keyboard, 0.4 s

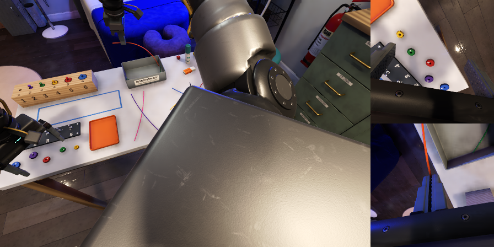R -262 403 684, -12 97 19, 12 21 -97, 2. L -413 460 198, 0 100 0, -44 0 -90, 110. Camera 553, 0 83 55, 100 0 0

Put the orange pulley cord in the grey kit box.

R> d24 f50 s50 k6 e14 l1 x2
